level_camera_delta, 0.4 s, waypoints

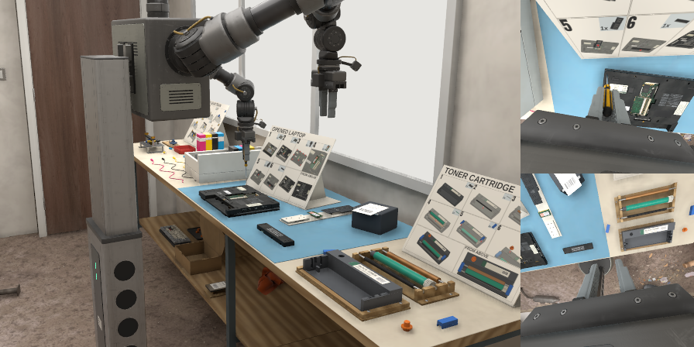R 195 216 1611, 0 100 0, 48 0 -88, 30. L -59 501 2319, 0 100 0, 34 0 -94, 14. Base. Camera 1457, 0 24 97, 100 0 0

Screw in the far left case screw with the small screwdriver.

R500500501 L499503501500611500486 B500500500
